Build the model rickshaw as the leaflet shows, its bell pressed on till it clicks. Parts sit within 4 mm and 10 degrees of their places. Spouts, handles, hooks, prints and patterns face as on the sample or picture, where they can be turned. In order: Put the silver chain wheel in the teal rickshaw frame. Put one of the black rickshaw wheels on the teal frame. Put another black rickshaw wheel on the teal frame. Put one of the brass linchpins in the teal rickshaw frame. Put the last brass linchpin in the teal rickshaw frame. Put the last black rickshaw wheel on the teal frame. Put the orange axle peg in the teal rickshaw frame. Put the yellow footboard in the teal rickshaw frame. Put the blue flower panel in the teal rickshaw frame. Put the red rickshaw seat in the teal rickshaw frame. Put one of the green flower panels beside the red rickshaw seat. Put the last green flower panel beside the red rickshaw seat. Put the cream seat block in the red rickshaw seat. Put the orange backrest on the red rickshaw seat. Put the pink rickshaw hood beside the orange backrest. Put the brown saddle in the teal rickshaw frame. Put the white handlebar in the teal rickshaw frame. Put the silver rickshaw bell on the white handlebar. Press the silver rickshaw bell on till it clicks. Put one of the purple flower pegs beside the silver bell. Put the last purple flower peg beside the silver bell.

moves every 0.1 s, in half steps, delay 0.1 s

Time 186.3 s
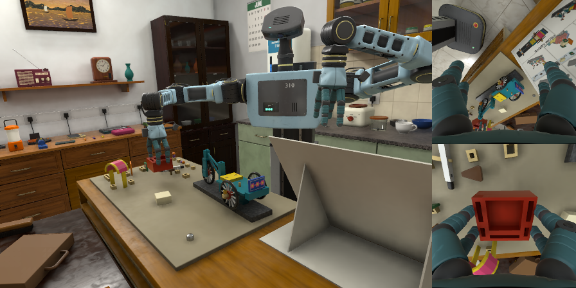C513 R443567509500600500553500415079t519453631i519549631m481549631r481453631e452513585 L577527440492600501482500402111t519566631i519434631m481434631r481566631e654495453

R560396452500450500500
R563400449500450500500
R570410443500450500500
R579424435500450500500
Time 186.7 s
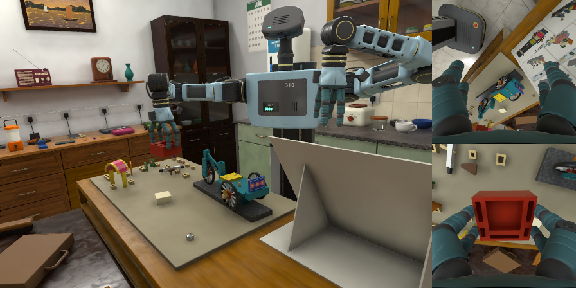C513 R452551501500600500574500433079t519453631i519549631m481549631r481453631e451510576 L577527440492600501482500402111t519566631i519434631m481434631r481566631e654495453

R586444428500450500500
R593462423500452500500e507478403
R596478420500452500500e514480397
R598490419500452500500
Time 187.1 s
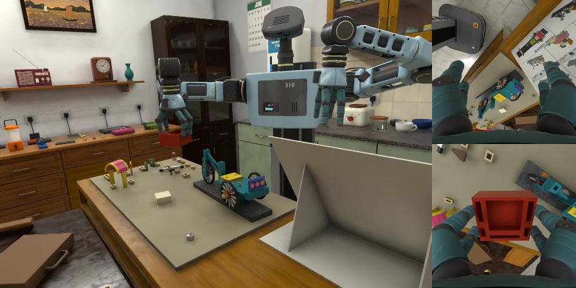C513 R464541490500600500590500456079t519453631i519549631m481549631r481453631e451508562 L577527440492600501482500402111t519566631i519434631m481434631r481566631e654495453

R598496419500450500500
R598498419498450500500
R598500419498450498500
R600504419498450498500
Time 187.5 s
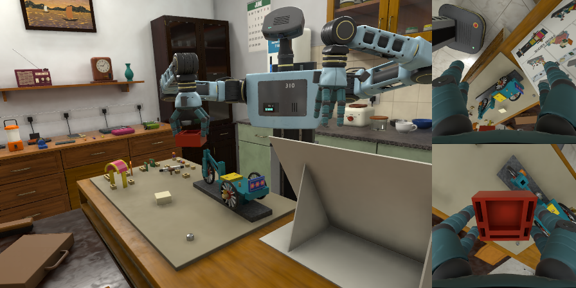C513 R480539476499600501598501483079t519453631i519549631m481549631r481453631e454505545 L577527440492600501482500402111t519566631i519434631m481434631r481566631e654495453

R598512419498452498500
R596520420498452500500e561500404
R594530420498452500500e564504412
R593540423498450500500e569506417
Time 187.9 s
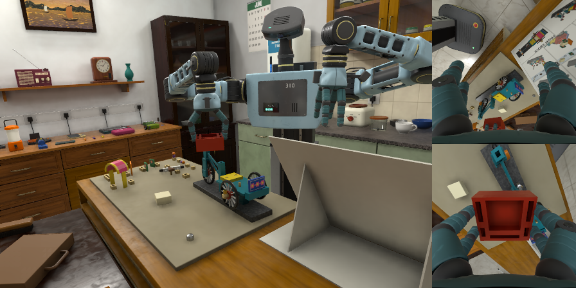C513 R496541463500600500600500510079t519453631i519549631m481549631r481453631e462505529 L577527440492600501482500402111t519566631i519434631m481434631r481566631e654495453

R587548426498450500500e571512425
R582554431498452498500e572518431
R572556439498456498500e566520442
R561556449498462498500
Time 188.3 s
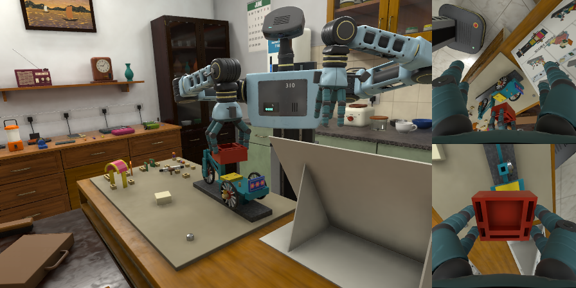C513 R510548450500600501593500537079t519453631i519549631m481549631r481453631e474506516 L578527440492600501482500402111t519566631i519434631m481434631r481566631e654495453

R542554465498472500500
R525550481498482500500
R511536492
hold
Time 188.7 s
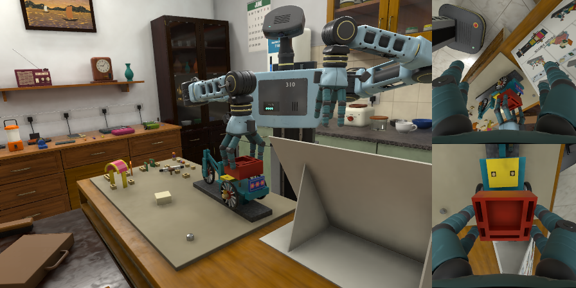C513 R519557443500600501585500553079t519453631i519549631m481549631r481453631e482510510 L578527440491600501482500402111t519566631i519434631m481434631r481566631e654495453

hold
hold
hold
hold
hold
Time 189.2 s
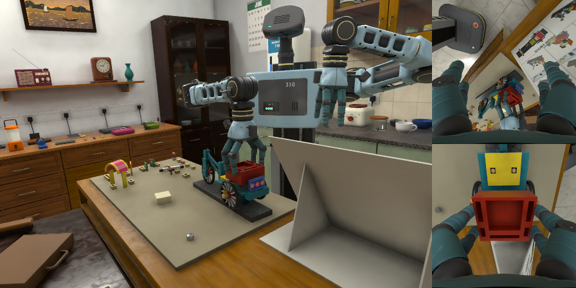C513 R519559442500600500584500554079t519453631i519549631m481549631r481453631e482511509 L578527440491600501482500402111t519566631i519434631m481434631r481566631e654495453

R497498505
R495498505
hold
hold
hold
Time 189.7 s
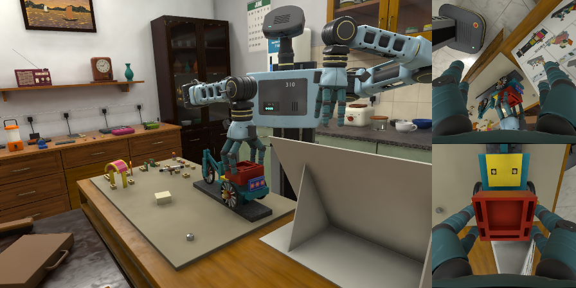C513 R519559442500600500584500554079t519453631i519549631m481549631r481453631e482511510 L578527440491600501482500402111t519566631i519434631m481434631r481566631e654495453

hold
R499502504
R499504504
R497506505500498498500
R497508505
R497508505
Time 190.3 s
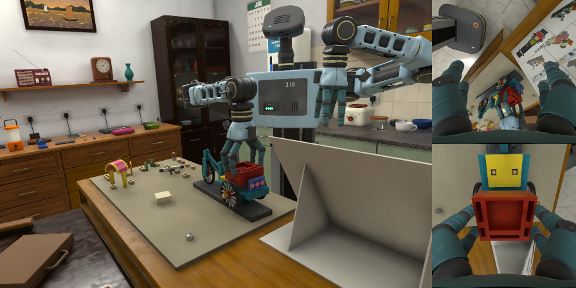C513 R518560443500600500584500554079t519453631i519549631m481549631r481453631e482511510 L578527440491600501482500402111t519566631i519434631m481434631r481566631e654495453

R499510504
R499510504
R501512504
R499512504
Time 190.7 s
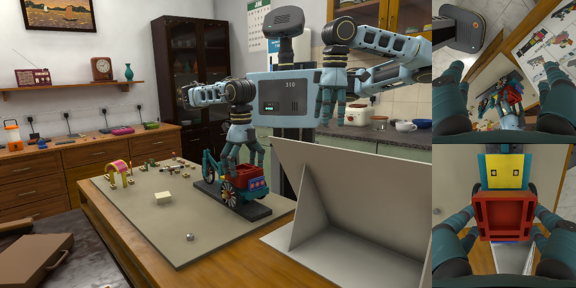C513 R518562443501600500583500555079t519453631i519549631m481549631r481453631e481512510 L578527440491600501482500402111t519566631i519434631m481434631r481566631e654495453

R499512504
R498510502
R498510502
hold
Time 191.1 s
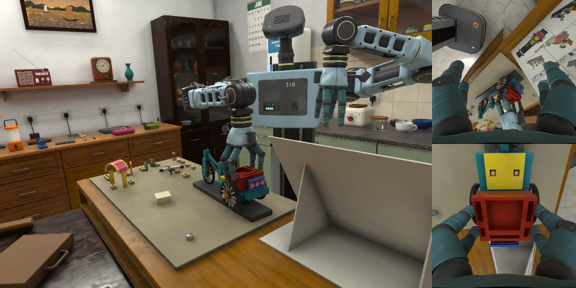C513 R518564443501600500584500555079t519453631i519549631m481549631r481453631e481514510 L578527440491600501482500402111t519566631i519434631m481434631r481566631e654495453

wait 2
R499500504t500513500i500478499m500478499r500520499
Rt500504500i500493500m500493500r500507500
Rt500499500i500501500m500501500r500499500
Rt500497500i500503500m500503500r500497500
Rt500495500i500505500m500505500r500495500
Rt500493500i500506500m500506500r500494500
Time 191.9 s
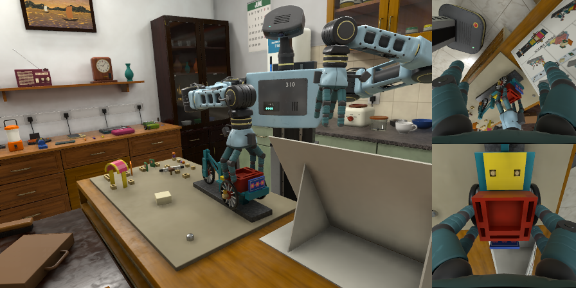C513 R518565443500600500584500555084t519451631i519551631m481551631r481451631e481514510 L578527440491600501482500402111t519566631i519434631m481434631r481566631e654495453

R500500502t500495500i500503500m500503500
Rt500498500i500501500r500498500
Ri500499500m500499500
hold
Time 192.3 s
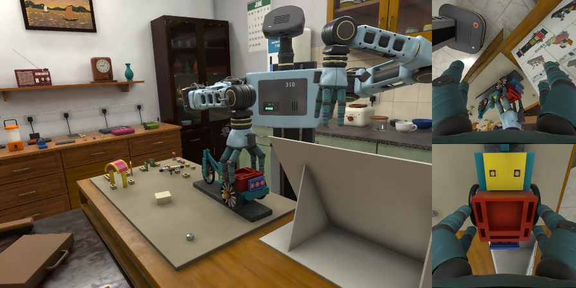C513 R518565443501600500584500555094t519445631i519555631m481555631r481446631e481514510 L578527440491600501482500402111t519566631i519434631m481434631r481566631e654495453

hold
R499478504
R491458506t500507500i500494500m500494500r500506500
R466448513t500513500i500488500m500488500r500512500
R435452521498500498500t500513500i500488500m500488500r500512500
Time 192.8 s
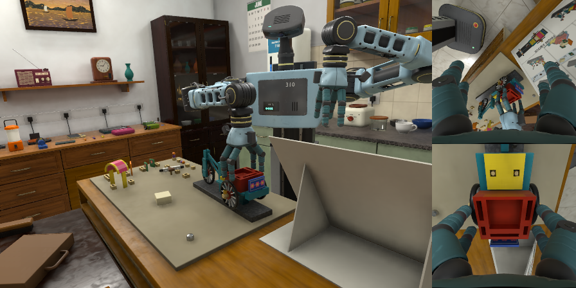C513 R518563443500600500584500555090t519447631i519554631m481553631r481447631e481513510 L578527440491600501482500402111t519566631i519434631m481434631r481566631e654495453

R402468530495500497500t500513500i500488500m500488500r500512500e440486548
R378482534t500513500i500488500m500488500r500512500 Le496498501
R365490541495498497500t500512500i500488500m500488500r500512500
R362496546495498497500t500512500i500488500m500488500r500512500
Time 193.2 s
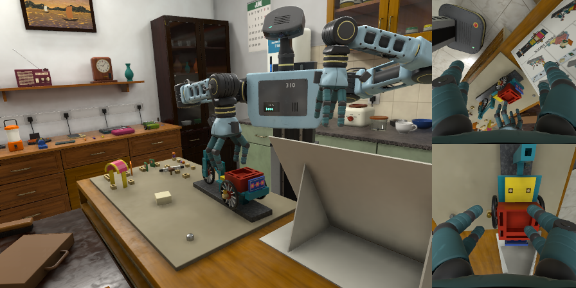C513 R505557446502600498583500555059t519464631i519539631m481539631r481461631e472511517 L578527440491600501483500402111t519566631i519434631m481434631r481566631e654495454

R367498557495498497500t500512500i500488500m500488500r500512500
R373500568495500497500t500512500i500488500m500488500r500512500
R379498581495500497500t500505500i500488500m500488500r500512500
R388498592495500497500t500504500i500495500m500494500r500505500
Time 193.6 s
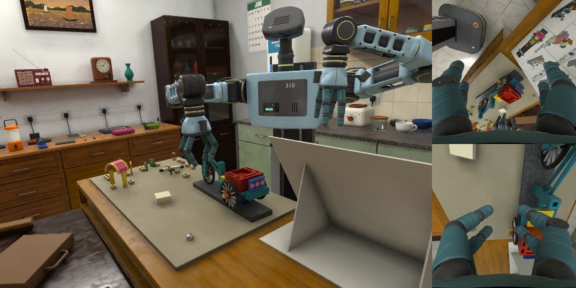C513 R483556454504600495583500556031t519479631i519526631m481526631r481475631e461512530 L578527440491600501482500402111t519566631i519434631m481434631r481566631e654495454

R393498599495498497500i500495500m500495500r500505500
R398500604495498497500t500505499i500494498m500494498r500506498e462500616
R401500605495500497500t500501500i500499500m500499500r500501500
R401500605495500497500i500499500m500499500r500501500
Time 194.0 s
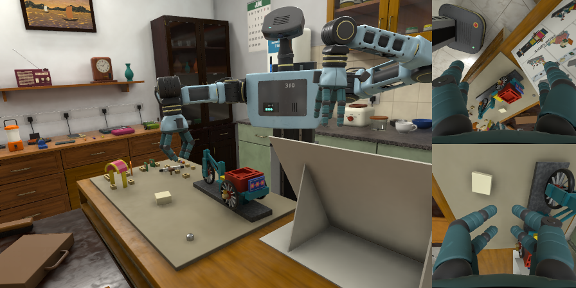C513 R466556469506599492583500556019t519483631i519518631m481518631r481483631e453513549 L577527440491600501482500402111t519566631i519434631m481434631r481566631e654495454

R401500605495500497500
R401498605495498497500
R403500607495498497500
R405502608495498497500
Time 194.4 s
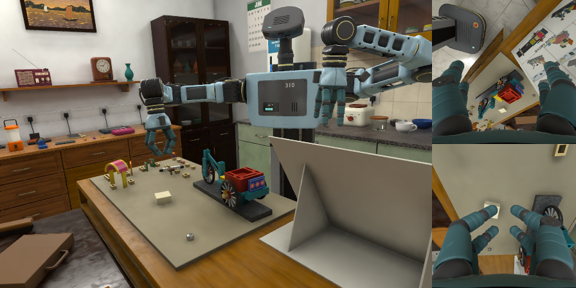C513 R449556486508599488582500557018t519483631i519517631m481517631r481483631e450513568 L577527440491600501482500402111t519566631i519434631m481434631r481566631e654495454

R410508614495500497500
R419514618495500497500
R431522624495500497500
R440528628495500497500
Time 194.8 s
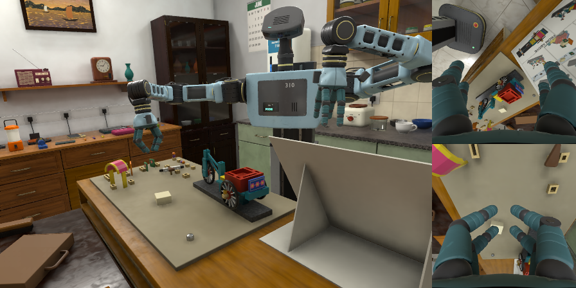C513 R434558503511598485582500557017t519483631i519517631m481517631r481483631e452512584 L577527440492600501482500402111t519566631i519434631m481434631r481566631e654495454

R448536630495498497500
R455540631495498497500
R460540626495498497500e539494576
R465540621495500497500
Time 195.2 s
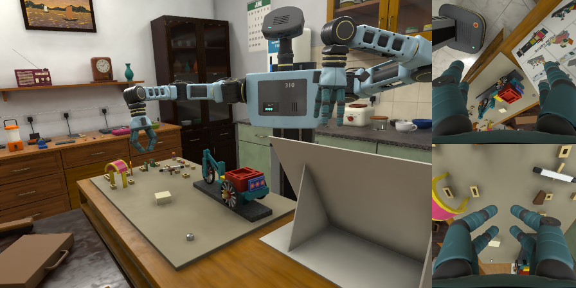C513 R425563524513598482582500558017t519483631i519517631m481517631r481483631e458510599 L577527440492600501482500402111t519566631i519434631m481434631r481566631e654495454

R468540606
R475540591498500498500
R484542562498500498500
R493542538
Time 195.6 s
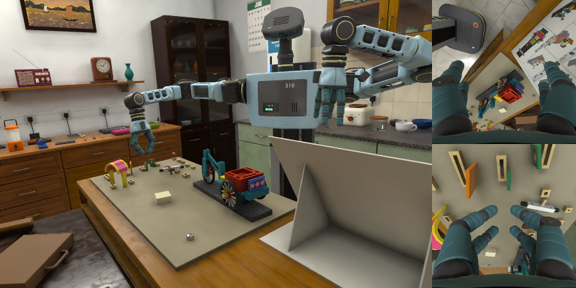C513 R419570542514597480582500558017t519483631i519517631m481517631r481483631e464509608 L577527440492600501482500402111t519566631i519434631m481434631r481566631e654495454

R497532517
hold
hold
hold
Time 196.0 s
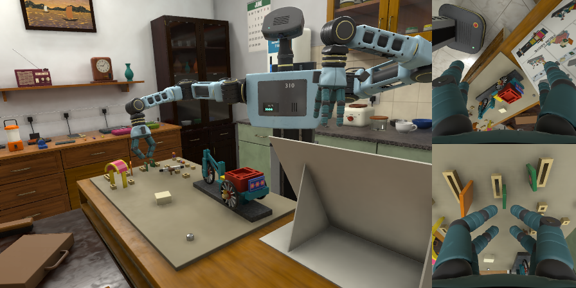C513 R418576546515597479582500558017t519483631i519517631m481517631r481483631e465509610 L577527440492600501482500402111t519566631i519434631m481434631r481566631e654495454

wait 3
R504498499
R506498499
hold
hold
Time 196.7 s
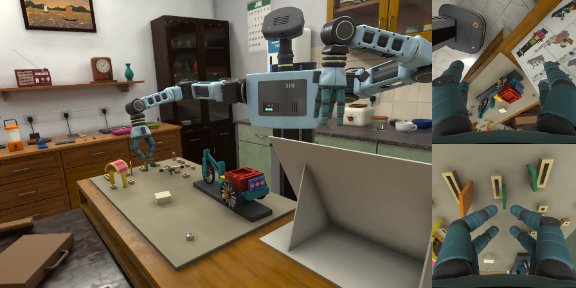C513 R418576546515597479582500558017t519483631i519517631m481517631r481483631e465509610 L577527440492600501482500402111t519566631i519434631m481434631r481566631e654495454

hold
R506512499
R505526497
R507536495
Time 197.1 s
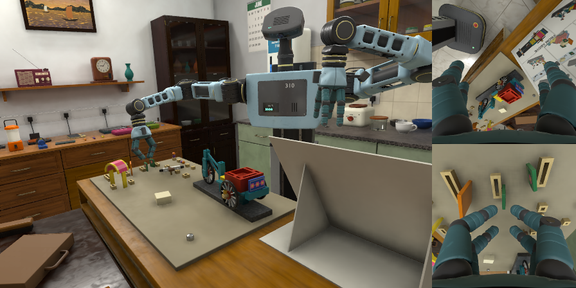C513 R418577546515597479582500558017t519483631i519517631m481517631r481483631e465509610 L577527440492600501482500402111t519566631i519434631m481434631r481566631e654495454

R505536497
R505530497
R504522499
hold
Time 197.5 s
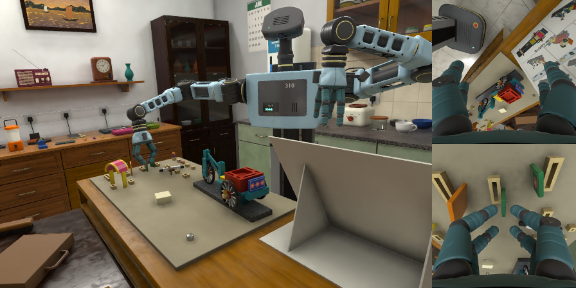C513 R419583545515597479582500558017t519483631i519517631m481517631r481483631e464510609 L577527440492600501482500402111t519566631i519434631m481434631r481566631e654495454

hold
hold
R502500502t500505500i500495500m500495500r500505500
hold
Rt500505500m500495500r500505500
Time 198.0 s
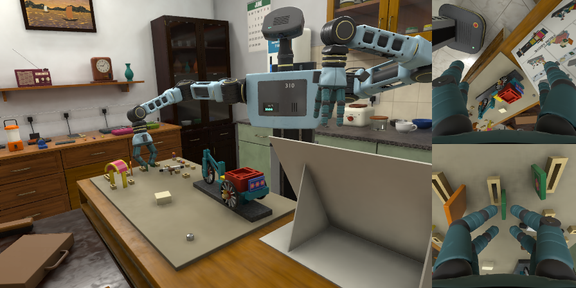C513 R419584545515597479582500558016t519484631i519516631m481516631r481484631e464510608 L577527440492600501482500402111t519566631i519434631m481434631r481566631e654495454

Rt500505500i500495500m500495500r500505500
Rt500505500i500495500m500495500r500505500
Rt500505500i500495500m500495500r500505500
Rt499500500i500501500m500495500r500505500
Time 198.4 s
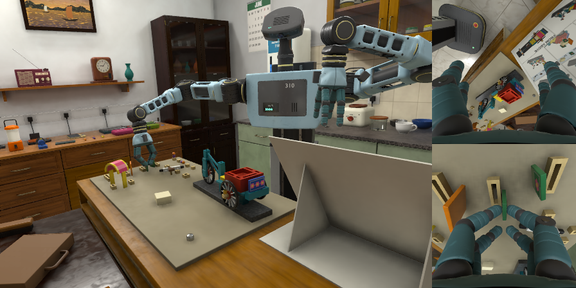C513 R419584545515597479582500558004t519491631i519511631m481510631r481490631e464510608 L577527440492600501482500402111t519566631i519434631m481434631r481566631e654495454

Rt500502499i500496498m500498499r500502499
Rt500506497i500490495m500492496r500507496
Rt500510496i500484493m500487493r500513493
Rt500511495i500483492m500486492r500514492
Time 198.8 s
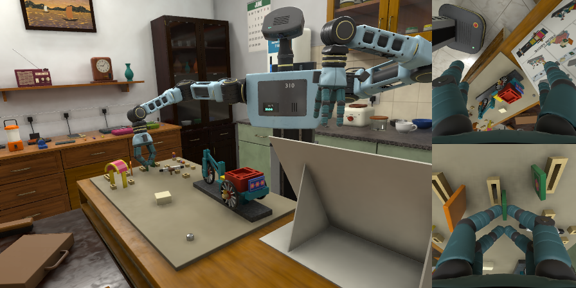C513 R419584545515597479582500558002t518492631i519510631m481507631r481493631e464510608 L577527440492600501482500402111t519566631i519434631m481434631r481566631e654495454

hold
hold
R505478497
R512460489
R531450469
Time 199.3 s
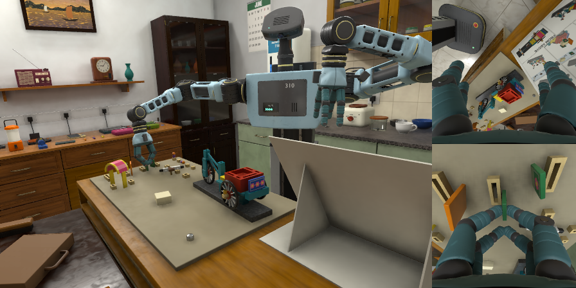C513 R419583545515597479582500558000t518493631i519509631m481506630r481495630e464510608 L577527440492600501482500402111t519566631i519434631m481434631r481566631e654495454

R551454447
R568460423
R581464406500502500500
R590466399
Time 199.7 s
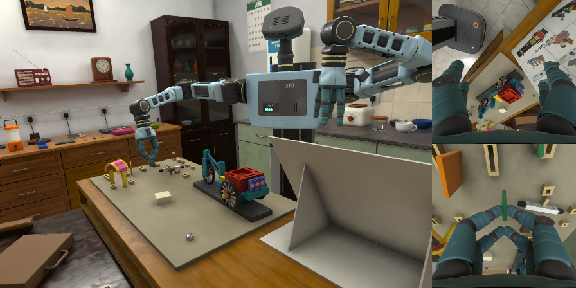C513 R427576536515597479582500558000t518493631i519509631m481506630r481495630e464509609 L577527440492600501482500402111t519566631i519434631m481434631r481566631e654495454

R594468396
R594468396
R594470396500502500500
R594470396
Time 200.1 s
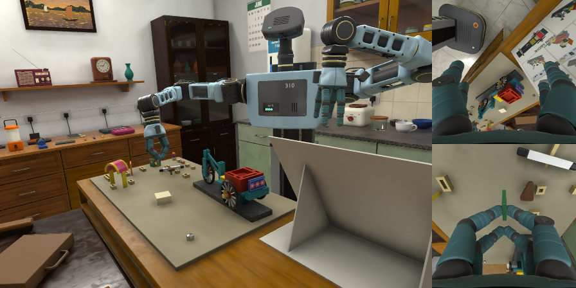C513 R441571519514597479582500557000t518493631i519509631m481506630r481495630e460510603 L577527440492600501482500402111t519566631i519434631m481434631r481566631e654495454

R594470396
R594470396
R596470396498502500500e467512403
R594468396e471506394
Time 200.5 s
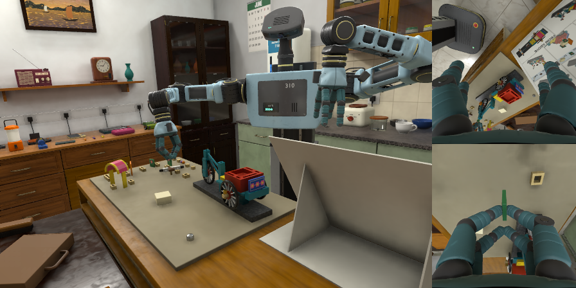C513 R456566502514597480583500556000t518493631i519509631m481506630r481495630e454513591 L577527440492600501482500402111t519566631i519434631m481434631r481566631e654495454

R594468396
R594468396
R594470396500502500500
R594470396
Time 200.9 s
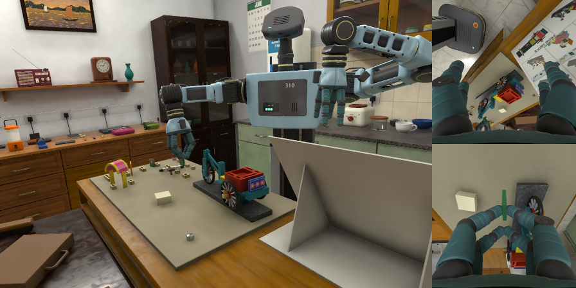C513 R471561485513597480583500555000t518493631i519509631m481506630r481495630e450514574 L577527440492600501482500402111t519566631i519434631m481434631r481566631e654495454

R594470396
R594470396498502498500e523490371
R594468396e532484373
R594468398498502500500
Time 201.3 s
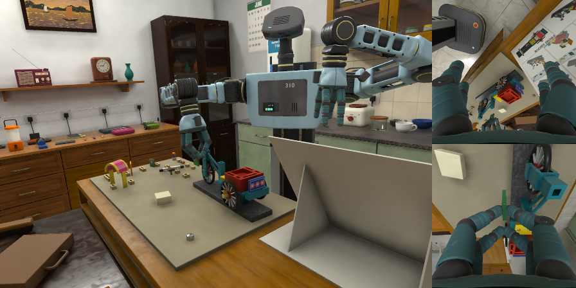C513 R485557467513597480584500554000t518493631i519509631m481506630r481495630e452514552 L577527440492600501482500402111t519566631i519434631m481434631r481566631e654495454

R594470398
R590472401498502500500
R585474406
R577480415498502500500
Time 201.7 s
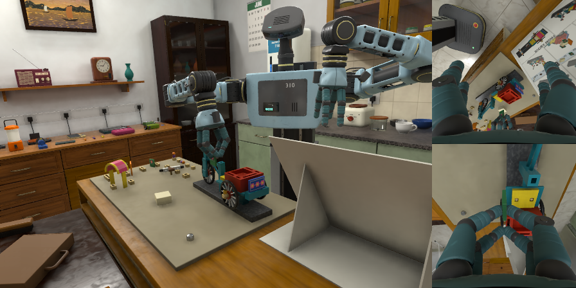C513 R500552451513597480584500554000t518493631i519509631m481506630r481495630e460511532 L577527440492600501482500402111t519566631i519434631m481434631r481566631e654495454

R565488428
R547506448
R528520468
R513522485e514504487
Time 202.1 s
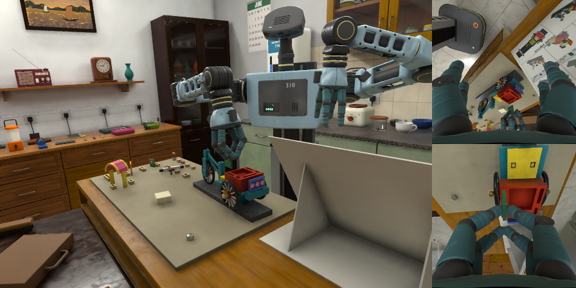C513 R511551439512597480585500553000t518493631i519509631m481506630r481495630e470509519 L578527440492600501482500402111t519566631i519434631m481434631r481566631e654495454

hold
hold
Ri499484493
hold
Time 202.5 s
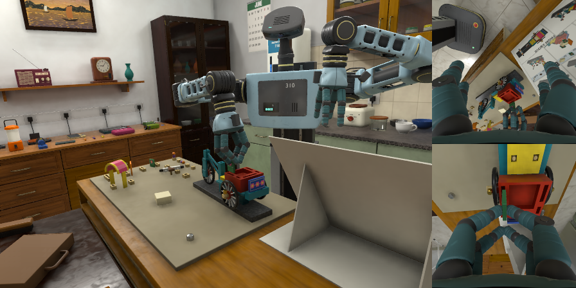C513 R512553438512597479585500553000t518493631i519509631m481506630r481495630e472510518 L578527440492600501482500402111t519566631i519434631m481434631r481566631e654495454

hold
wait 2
R497500505i499484492
R495500505i499484492
Ri499484492
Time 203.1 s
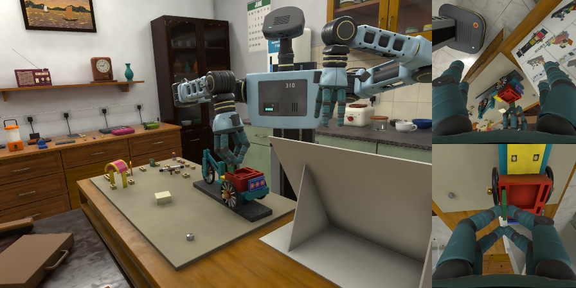C513 R512553438512597479585501553000t518493631i519509631m481506630r481495630e472510518 L578527440491600501482500402111t519566631i519434631m481434631r481566631e654495454

Ri499484492
Ri499484492
Ri499484492
Ri499484492
R501500504500500498500i498484492
R499502504497500496500i498484492
R499506504497500495500i498484492
